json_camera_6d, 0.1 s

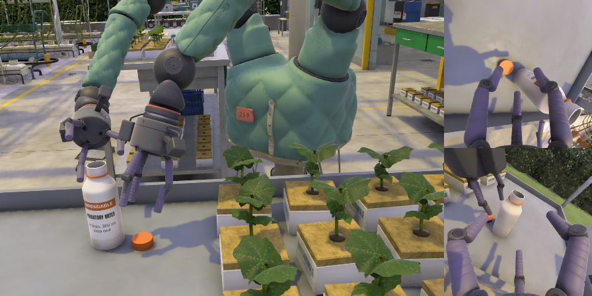R -256 19 795, 24 53 -81, -50 -65 -58, 102. L -149 95 728, -26 96 -1, -49 -15 -86, 61. Camera 434, -4 -93 -36
{"right": {"position": [-0.256, 0.019, 0.795], "rotation": [0.832, -0.544, -0.112, -0.500, -0.647, -0.576], "gripper": 0.102}, "left": {"position": [-0.149, 0.095, 0.728], "rotation": [0.833, 0.220, -0.507, -0.486, -0.146, -0.862], "gripper": 0.061}}

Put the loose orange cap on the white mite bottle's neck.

{"right": {"position": [-0.255, 0.025, 0.792], "rotation": [0.847, -0.523, -0.094, -0.475, -0.666, -0.574], "gripper": 0.102}, "left": {"position": [-0.149, 0.103, 0.730], "rotation": [0.786, 0.201, -0.585, -0.562, -0.164, -0.811], "gripper": 0.061}}
